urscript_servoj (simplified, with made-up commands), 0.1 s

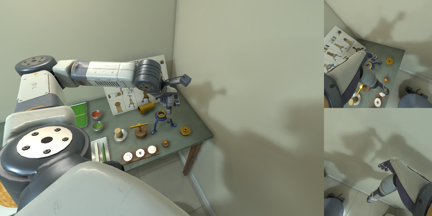R joints 10 138 50 138 -55 85 -83, 290 -200 516, 0 0 -100, 87 -50 0, 96, tips 15 -12 123, 21 106 124, 4 106 125, -13 107 122, -28 104 102. L joints 70 76 -71 137 62 -76 88, 431 247 261, -8 -31 -95, -93 -33 19, 96, tips 15 12 123, 23 -106 124, 6 -106 125, -10 -40 66, -22 -39 59. Torso joints 775. Base. Head 39 47. Camera 112 50 686, 53 42 -74, 62 -78 0
right: servoj([0.1741, 2.4059, 0.8659, 2.4147, -0.9526, 1.4791, -1.4565])
right: rq_move(0)
right: set_thumb([0.015, -0.012, 0.123])
right: set_index([0.021, 0.106, 0.124])
right: set_middle([0.004, 0.106, 0.125])
right: set_ring([-0.013, 0.107, 0.122])
right: set_little([-0.028, 0.104, 0.102])
left: servoj([1.2160, 1.3319, -1.2410, 2.3839, 1.0797, -1.3205, 1.5340])
left: rq_move(0)
left: set_thumb([0.015, 0.012, 0.123])
left: set_index([0.023, -0.106, 0.124])
left: set_middle([0.006, -0.106, 0.125])
left: set_ring([-0.010, -0.040, 0.066])
left: set_little([-0.022, -0.039, 0.059])
set_torso([0.775])
set_base([0.000, 0.000, 0.0000])
set_head([0.6750, 0.8265])

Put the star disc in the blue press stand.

right: servoj([0.1749, 2.4052, 0.8655, 2.4109, -0.9522, 1.4833, -1.4608])
left: servoj([1.1364, 1.4966, -1.1896, 2.3963, 1.0479, -1.2330, 1.3906])
left: set_little([-0.021, -0.039, 0.059])
set_torso([0.773])
